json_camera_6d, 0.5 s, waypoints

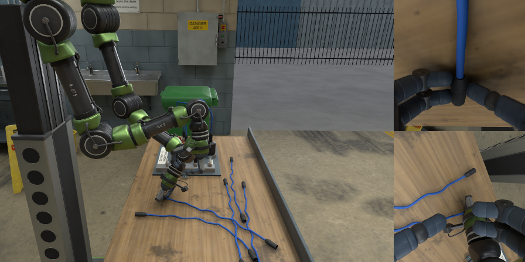R -56 144 1077, -51 78 36, -80 -58 14, 26, tips 0 -22 130, 12 21 130, -12 21 131. L -150 294 1294, -32 77 55, -43 40 -81, 13, tips 0 15 130, 12 -15 130, -12 -14 132. Base. Camera 750, 1 -93 -36
{"right": {"position": [-0.056, 0.144, 1.077], "rotation": [-0.325, 0.218, -0.920, -0.799, -0.584, 0.144], "gripper": 0.026, "thumb": [0.000, -0.022, 0.130], "index": [0.012, 0.021, 0.130], "middle": [-0.012, 0.021, 0.131]}, "left": {"position": [-0.150, 0.294, 1.294], "rotation": [0.840, 0.502, -0.203, -0.434, 0.400, -0.807], "gripper": 0.013, "thumb": [0.000, 0.015, 0.130], "index": [0.012, -0.015, 0.130], "middle": [-0.012, -0.014, 0.132]}, "base": [0.000, 0.000, 0.000]}

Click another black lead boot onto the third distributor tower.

{"right": {"position": [-0.056, 0.144, 1.077], "rotation": [-0.325, 0.217, -0.920, -0.799, -0.584, 0.145], "gripper": 0.026, "thumb": [0.000, -0.022, 0.129], "index": [0.012, 0.021, 0.130], "middle": [-0.012, 0.021, 0.131]}, "left": {"position": [-0.152, 0.297, 1.296], "rotation": [0.838, 0.506, -0.201, -0.436, 0.401, -0.806], "gripper": 0.000, "thumb": [0.000, -0.006, 0.113], "index": [0.012, 0.002, 0.120], "middle": [-0.012, 0.005, 0.119]}, "base": [0.000, 0.000, 0.000]}
